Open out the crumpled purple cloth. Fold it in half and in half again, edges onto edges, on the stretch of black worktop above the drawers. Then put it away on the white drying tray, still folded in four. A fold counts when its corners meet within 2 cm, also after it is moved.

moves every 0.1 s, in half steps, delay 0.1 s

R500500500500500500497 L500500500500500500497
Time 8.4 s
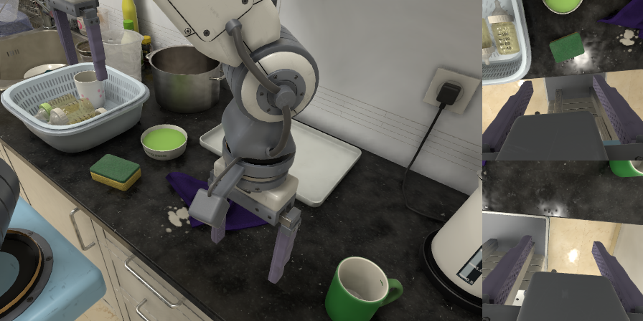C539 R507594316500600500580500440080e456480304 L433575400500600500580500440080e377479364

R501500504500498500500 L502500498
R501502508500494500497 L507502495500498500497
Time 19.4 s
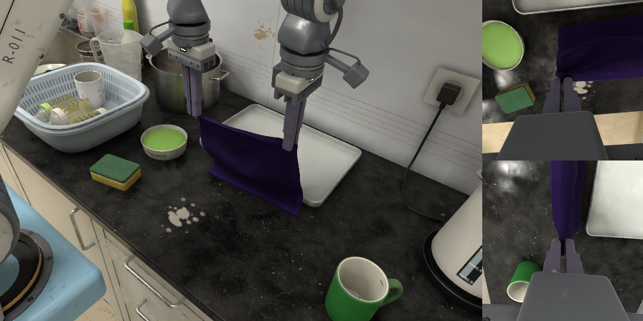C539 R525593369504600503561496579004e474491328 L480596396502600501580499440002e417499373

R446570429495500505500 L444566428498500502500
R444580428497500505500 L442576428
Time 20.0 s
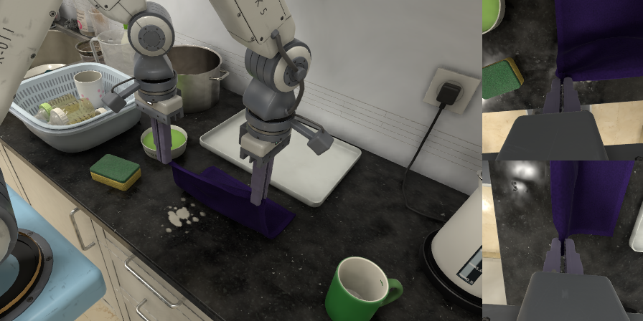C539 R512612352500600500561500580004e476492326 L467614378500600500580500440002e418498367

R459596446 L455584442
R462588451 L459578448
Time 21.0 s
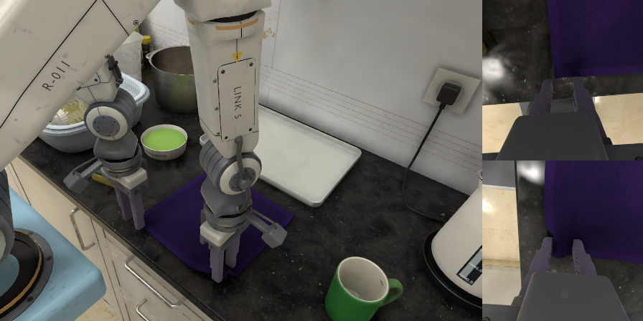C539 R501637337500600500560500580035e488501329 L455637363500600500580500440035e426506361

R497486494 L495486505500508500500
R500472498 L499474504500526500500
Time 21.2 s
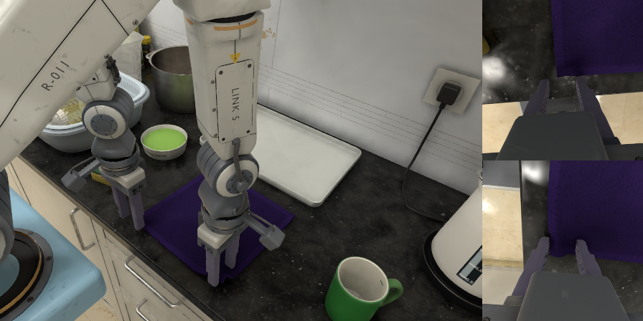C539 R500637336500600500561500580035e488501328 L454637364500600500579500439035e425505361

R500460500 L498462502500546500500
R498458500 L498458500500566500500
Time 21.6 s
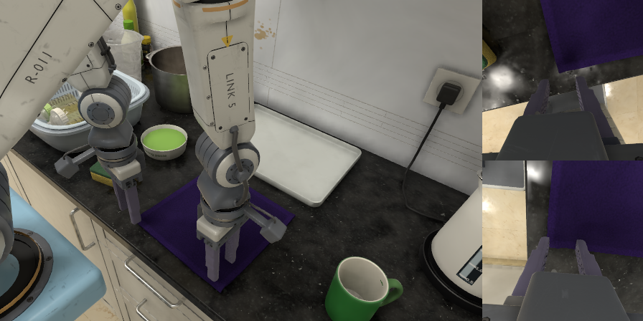C539 R500631336500600501561499580035e483496326 L454631364500600500560500420035e421500361

R497474496 L504474501500586500500
R497478496 L504478501500586500500
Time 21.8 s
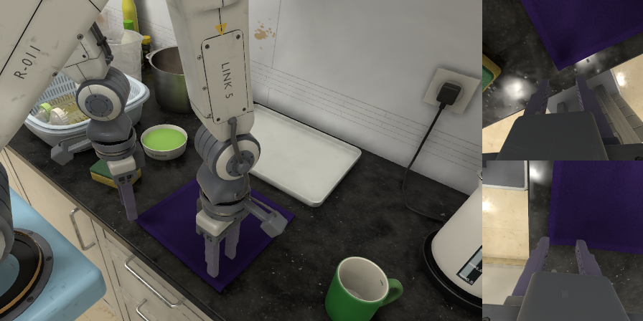C539 R500628336500600500561500580035e481494324 L454628364500600500539500408035e420499361

R495480495 L506480501500586500500
R495482493 L506482501500586500500
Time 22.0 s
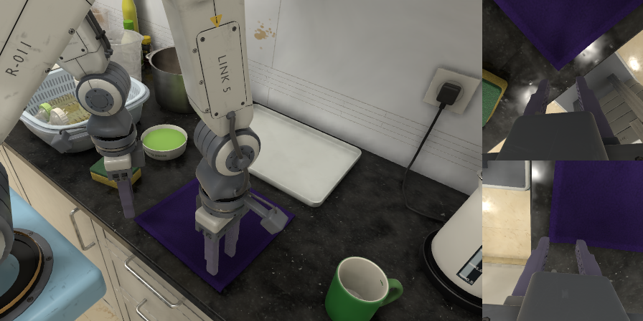C539 R500626336500600500561500580035e479493323 L454626364500600500515500401035e419498361

R495482493 L508482501500588500500
R493482493 L508482501500586500500
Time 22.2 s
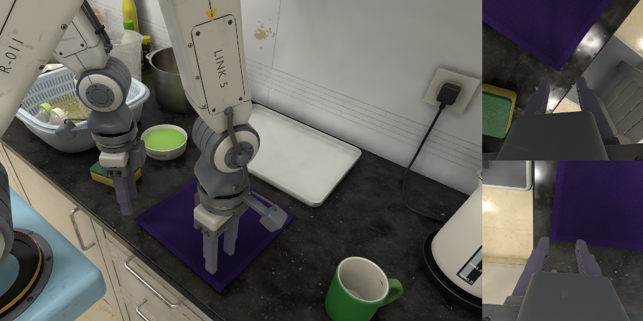C539 R499625335500600500560500580035e478492322 L455625364500600500490500400035e418497361

R493482491 L510482500500584500500
R493486491 L508486501500570500500
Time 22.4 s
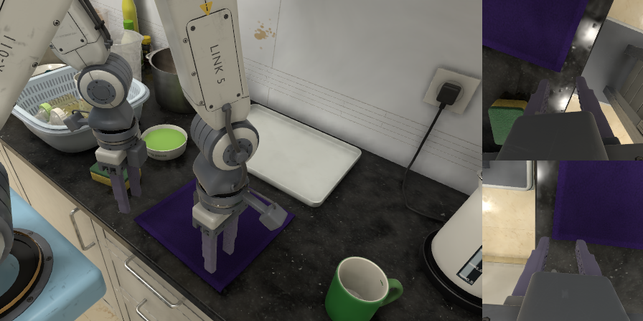C539 R499623334500600500560499580035e476490321 L455623364500600500466500406035e417497361

R495490493 L506490499500552500500
L504494499500530500500
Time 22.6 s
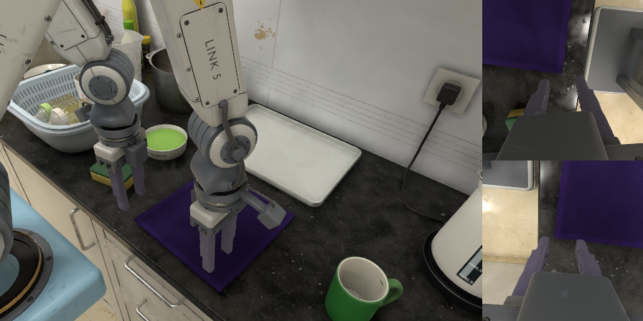C539 R498622333500600500561500580035e475490320 L456622364500600500448500415035e417497361

hold
L502498500500506500500
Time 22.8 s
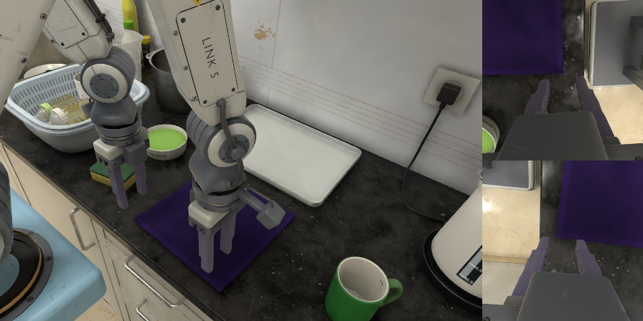C539 R498622333500600500561500580035e475489320 L457622364500600500441500420035e417496361

L500500500
hold
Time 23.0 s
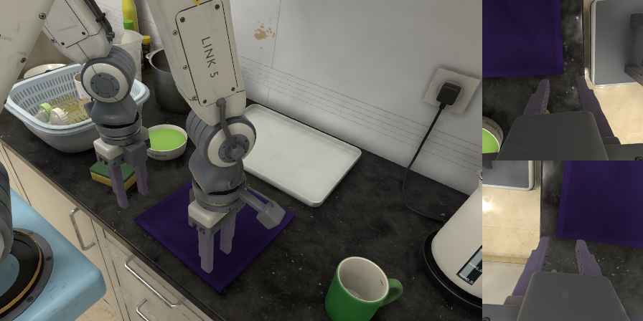C539 R498622333500600500561500580035e475489320 L457622364500600500439500420035e417496361

hold
R500520500500502500500 L503522504
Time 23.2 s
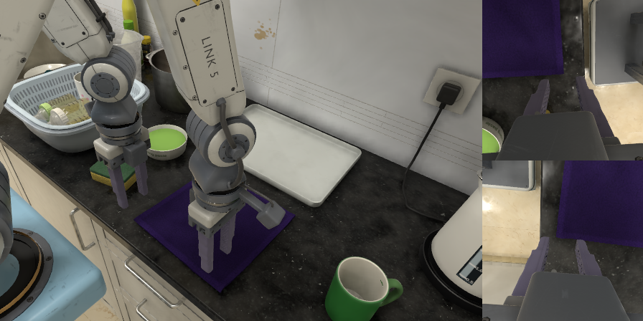C539 R498622333500600500561500580035e475489320 L457622364500600500439500421035e417496361

R502542500500504500500 L507544505500504500500
R504566497498506500500 L509568509500506500500
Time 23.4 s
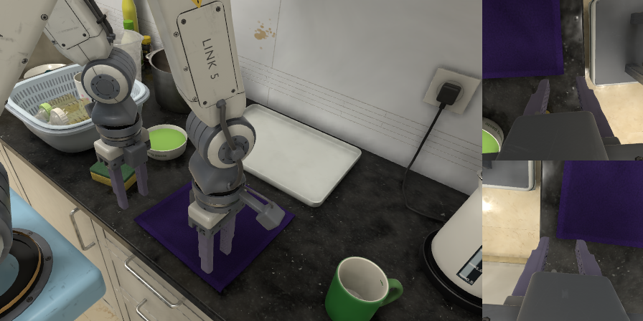C539 R498624333500600500561500579035e478491322 L457624365500600500439500421035e419498361

R504576497500506500500 L509576509500506500500
R502570498500504500500 L507570505
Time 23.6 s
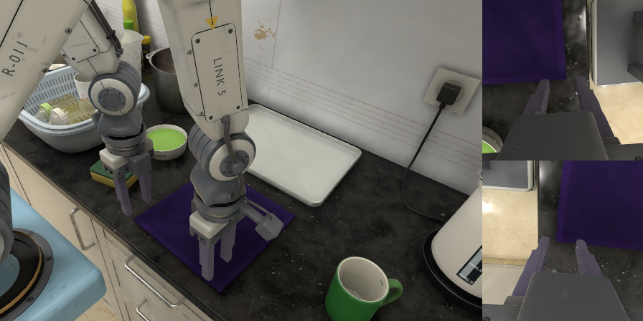C539 R498631333500600500563500578035e483496325 L458631365500600500437500422035e423502362

R502556500 L504556501
R500540500 L502538500
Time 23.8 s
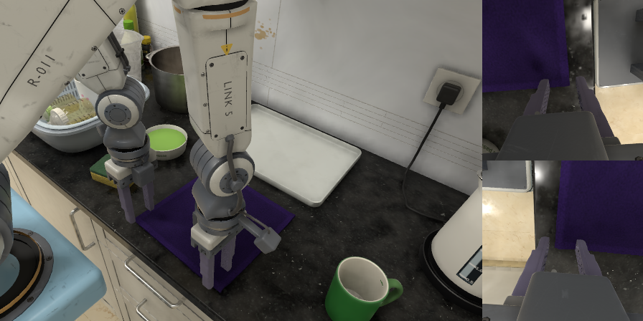C539 R498636333500600500563500577035e488500327 L458636366500600500437499422035e427506362

R500528500 L500528500
R500518500 L500518500
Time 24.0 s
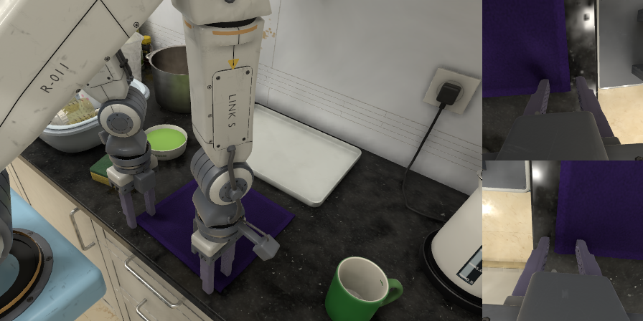C539 R498639333500600500563500577035e490502328 L459639366500600500437500422035e428508362

R500510500500500500491 L498510500500500500492
R502504502 L500504502
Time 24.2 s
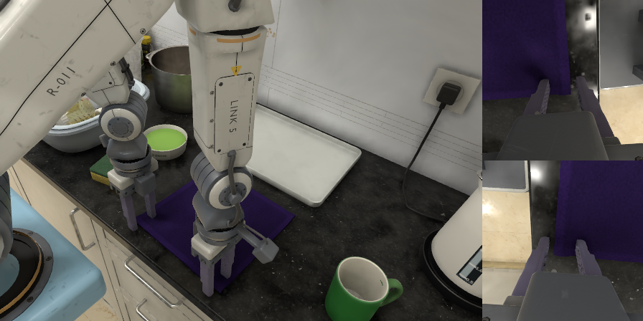C539 R499640333500600500563500577026e490503328 L459640366500600500437500423027e429509363

R503504504500500500491 L501504504500500500490
R505502505 L503504506
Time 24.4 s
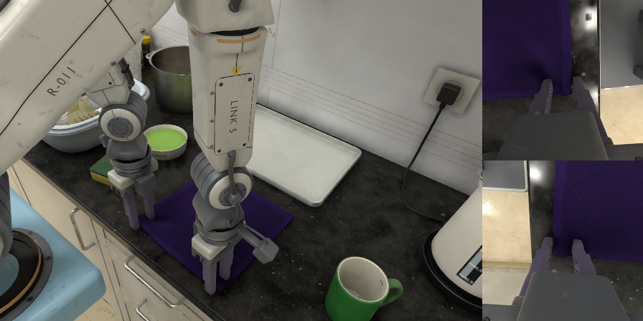C539 R499640333500600500563500577017e490503329 L459640366500600500437500423017e429509363

R505502507500500500491 L505502507500500500491
R507502509 L507502509
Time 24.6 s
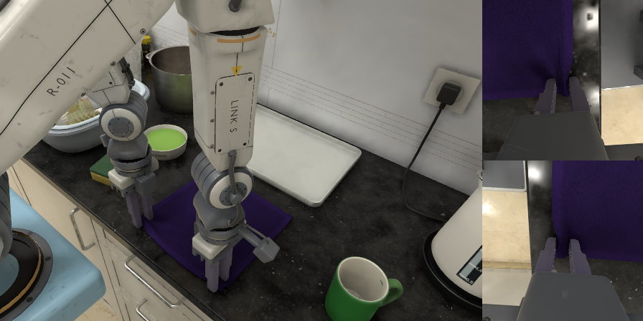C539 R499640334500600500563500577009e490503329 L459640366500600500437500423007e429509363

R507502509 L505502509500500502495
R507502509 L505502509
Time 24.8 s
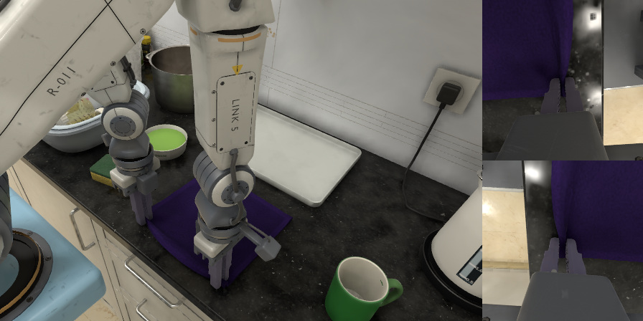C539 R500640334500600500563500577009e490503329 L460640367500600500437500423004e429509363

R505502507 L505502509
R505498507 L505498507500500500500
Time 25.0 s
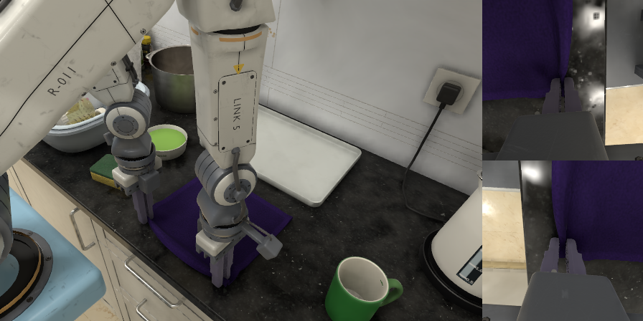C539 R500640335500600500563500577009e490503329 L460640368500600500437500423004e429509364

R505492505 L503492506
R507476509 L505476509
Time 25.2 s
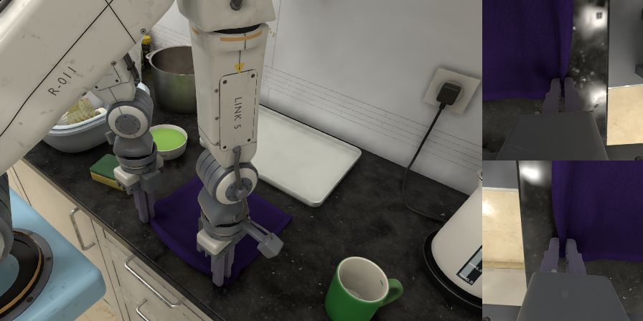C539 R501639336500600500563500577009e490503329 L461639368500600500437500423004e429509364

R512458514 L510458515
R518438522 L518438522
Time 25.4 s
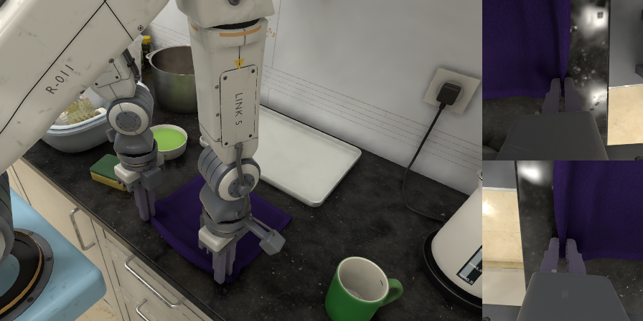C539 R501636336500600500563500577009e488501329 L461636369500600500437500423004e428508364

R525428529 L525428529
R530430534 L530430536
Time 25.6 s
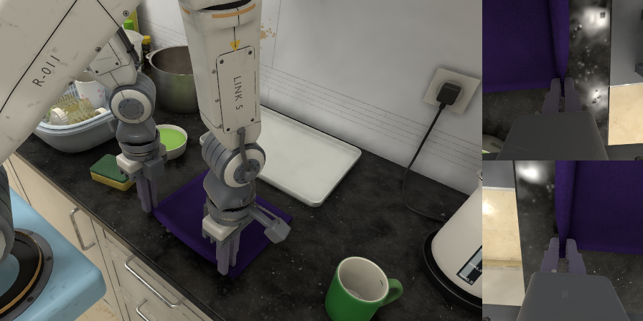C539 R503631339500600500563500577009e484497327 L463631371500600500437500423004e425505365

R535440541 L533440541
R542452550 L540452550
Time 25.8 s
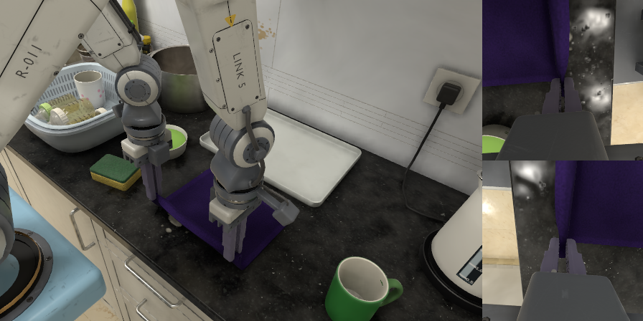C539 R506625342500600500563500577009e480494326 L466625375500600500437500423004e423503367

R550460559 L550460559
R555466564 L555466566
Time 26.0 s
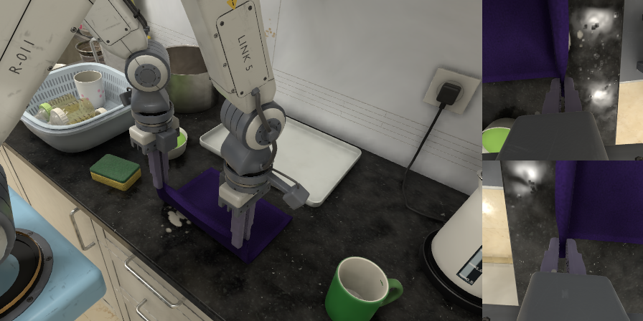C539 R510622346500600500563500577009e479494327 L469622379500600500437500423004e422503369

R555472564 L553472567
R545478554 L545478556
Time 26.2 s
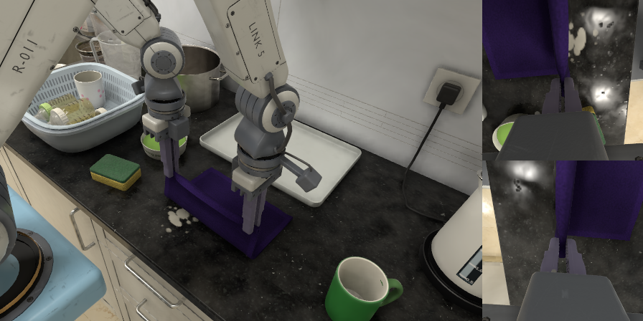C539 R514619352500600500563500577009e480495328 L474619385500600500437500423004e423504371

R535486541 L533486543
R520492525 L520492525
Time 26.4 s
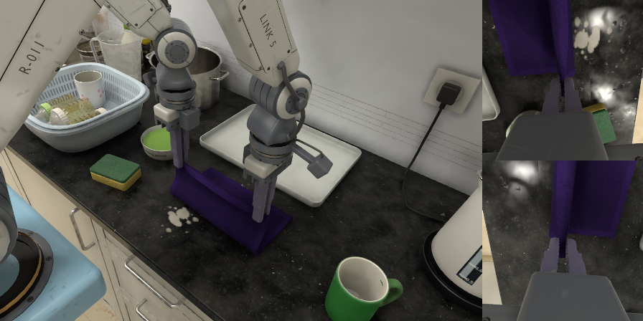C539 R518618356500600500563500577009e481496330 L477618389500600500437500423004e424506373

hold
hold
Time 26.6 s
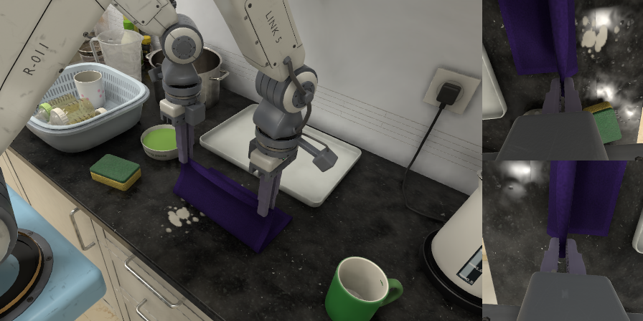C539 R519617357500600500563500577009e481497330 L478617390500600500437500423004e425507374

hold
hold
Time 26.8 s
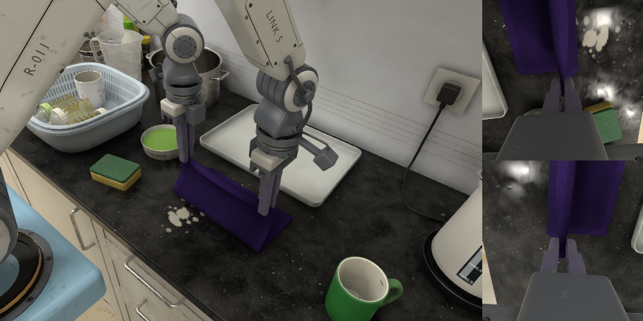C539 R519617358500600500563500577009e481497330 L479617390500600500437500423004e425507374

hold
hold
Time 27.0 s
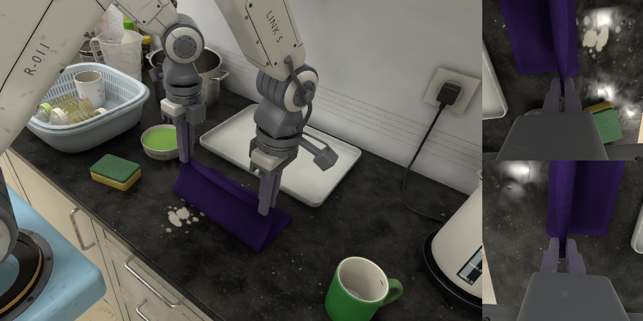C539 R519617357500600500563500577009e481497330 L479617390500600500437500423004e425507374

hold
R505506509 L505508509
R513516518 L511516519
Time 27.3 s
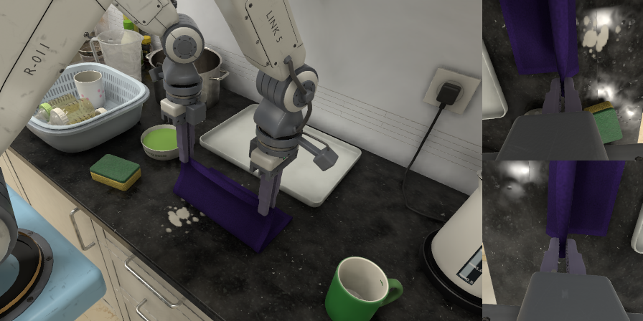C539 R519617357500600500563500577009e481497330 L479617390500600500437500423004e425507374

R521530531 L521530531
R526540536 L526540538
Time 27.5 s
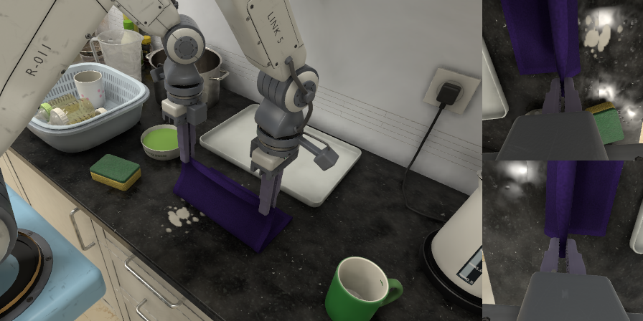C539 R520619359500600500563500577009e483499332 L480619392500600500437500423004e426509375

R524546539 L526546538
R521550533 L522550535
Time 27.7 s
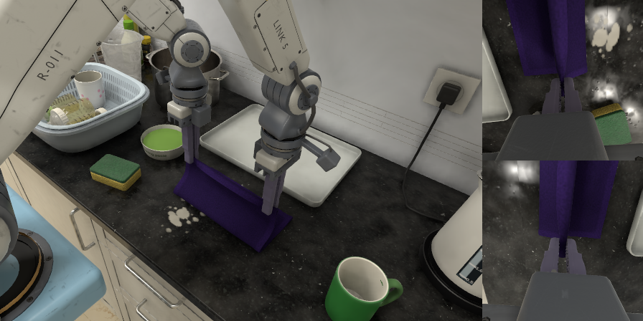C539 R522622362500600500563500577009e485503335 L482622395500600500437500423004e429513378

R516552526 L516552526
R513556520 L514556522
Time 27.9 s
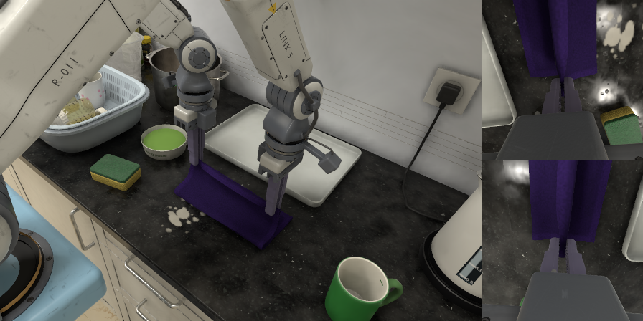C539 R524626365500600500563500577009e488506338 L484626398500600500437500423004e431517379

R513552516 L511552519
R510544515500500500507 L508544515500500500511
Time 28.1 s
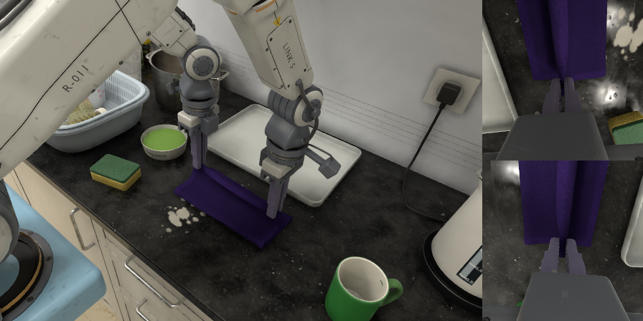C539 R525631367500600500563500577009e490510340 L485631400500600500437500423004e433521381

R510526513 L508526513
R508512511500500500517 L508512511500500500518
